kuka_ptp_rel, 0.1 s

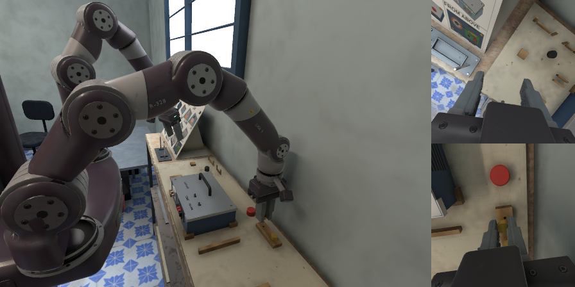R joints -5 36 23 76 0 44 -89, 532 -151 913, 3 0 -100, 100 6 3, 17. L joints 24 -2 21 124 -2 19 2, 373 329 1007, 28 14 -95, 42 -91 -1, 60. Torso joints 695. Base. Camera 196 -556 1336, 36 85 -38, 93 -37 5

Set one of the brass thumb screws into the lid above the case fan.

R: PTP_REL {A1 -0.89, A2 -3.47, A3 0.91, A4 3.08, A5 0.28, A6 -1.67, A7 -8.07}
R: GRIP(9.2)
L: PTP_REL {A1 -0.03, A2 0.08, A3 0.00, A4 -0.08, A5 -0.05, A6 0.02, A7 0.08}
